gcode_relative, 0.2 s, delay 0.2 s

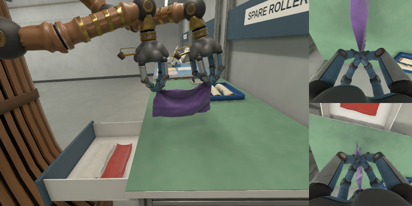R 611 17 1022, 6 6 -100, 54 84 8, 2, tips 0 -11 175, 10 -1 174, 2 11 175, -12 -2 176. L 843 65 1025, 25 -4 -97, -81 54 -23, 2, tips 0 14 175, 13 -1 175, 0 -8 173, -10 2 174. Base. Camera 660 -610 1186, -9 93 -34, 100 7 -7

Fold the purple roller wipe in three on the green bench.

T1 G91 G1 X-0.7 Y0.4 Z-17.8 A0.0 B0.0 C0.0 S0.0
T2 G91 G1 X-0.3 Y0.0 Z-17.3 A0.0 B0.0 C0.0 S0.4
